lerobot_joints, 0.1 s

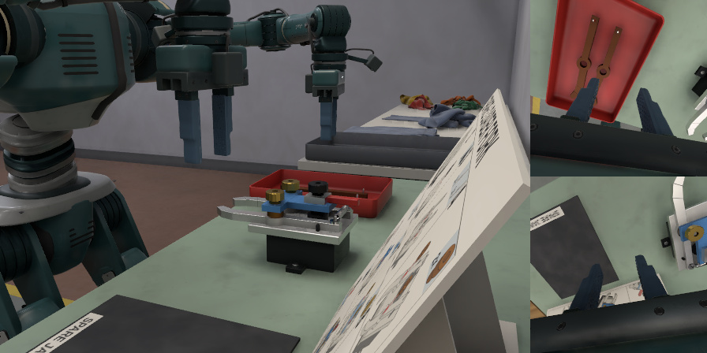R joints 96 46 -87 108 -83 96 72, 433 -179 190, 0 1 -100, 17 99 1, 44. L joints 96 52 -94 103 -86 90 -122, 460 242 153, 0 0 -100, 14 -99 0, 51. Torso joints 428. Base. Camera 727 -672 294, -40 89 -24, 92 40 -2
{"right_j1.pos": 96.0, "right_j2.pos": 45.6, "right_j3.pos": -86.7, "right_j4.pos": 107.9, "right_j5.pos": -83.3, "right_j6.pos": 95.8, "right_j7.pos": 72.4, "right_grip.pos": 40, "left_j1.pos": 95.8, "left_j2.pos": 52.3, "left_j3.pos": -93.7, "left_j4.pos": 103.1, "left_j5.pos": -86.3, "left_j6.pos": 90.0, "left_j7.pos": -121.5, "left_grip.pos": 47, "t1.pos": 428.1, "forward.pos": 0.0, "left.pos": 0.0, "turn_left.pos": 0.0}

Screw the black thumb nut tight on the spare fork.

{"right_j1.pos": 96.0, "right_j2.pos": 46.4, "right_j3.pos": -87.6, "right_j4.pos": 108.8, "right_j5.pos": -83.7, "right_j6.pos": 94.9, "right_j7.pos": 70.1, "right_grip.pos": 40, "left_j1.pos": 95.6, "left_j2.pos": 52.3, "left_j3.pos": -93.8, "left_j4.pos": 103.1, "left_j5.pos": -86.6, "left_j6.pos": 89.8, "left_j7.pos": -121.5, "left_grip.pos": 47, "t1.pos": 430.0, "forward.pos": 0.0, "left.pos": -0.2, "turn_left.pos": 0.0}
